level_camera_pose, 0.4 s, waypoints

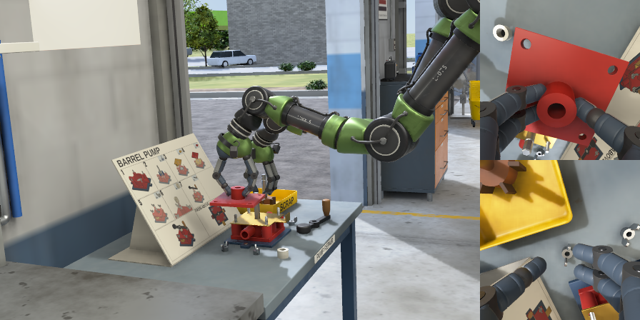R 39 453 1847, 0 100 0, 77 0 -64, 26, tips 0 -22 146, 12 21 147, -12 21 146. L -30 385 1582, -1 100 0, -99 -1 11, 25, tips 0 20 144, 12 -21 146, -12 -22 146. Camera 546, -1 19 98, 100 6 0
R510613712500600500577500436026t500500500i500500500m500500500 L493596646499600500401499511025t500500500i500500500m500500500

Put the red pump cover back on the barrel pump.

R510613712500600500577501436027t500499499 L504592669500600500403500524010t500472487i500522490m500525490
